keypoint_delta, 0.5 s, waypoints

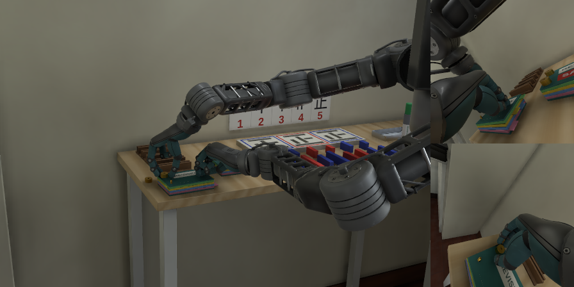R -123 500 1321, 0 100 0, -91 0 41, 24, tips 15 27 124, 24 66 125, 6 66 125, -10 41 60. L -25 504 1332, -58 74 34, 63 67 -38, 0, tips 16 -48 122, 25 -50 126, 7 -51 126, -10 -41 62. Base. Camera 541, 0 30 95, 100 -2 0

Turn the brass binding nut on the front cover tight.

R501498501501500539498499454t500499501i500501501m500501501r500499506 L500505499502502500502503500t500500500i497507498m500506498r500500500 B500500500
